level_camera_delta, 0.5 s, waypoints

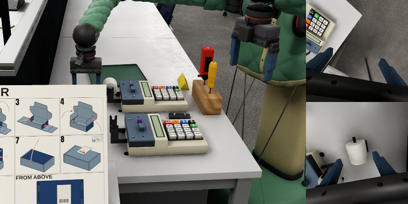R -216 623 1397, 0 100 0, -99 0 -11, 72. L 268 358 985, 0 100 0, 55 0 -84, 110. Base. Camera 711, 2 43 90, 100 -5 0

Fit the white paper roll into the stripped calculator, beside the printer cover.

R500556501500500500500 L500499501 B500500500
